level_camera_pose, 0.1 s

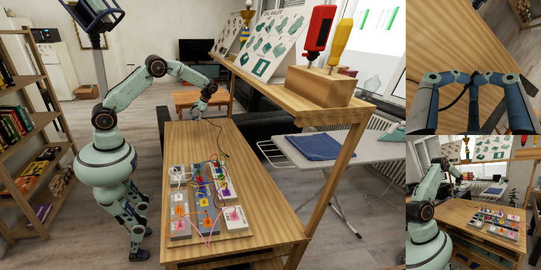R -53 552 1175, -41 91 6, -32 -21 93, 8, tips 0 -14 132, 8 5 131, -11 7 132. Base. Camera 1580, 0 50 87, 100 0 0
R487638544459591506468479593008t500500500i500500500m500500500 B500500500

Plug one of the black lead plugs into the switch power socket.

R487627546468594510480483596000t500505496m505493495
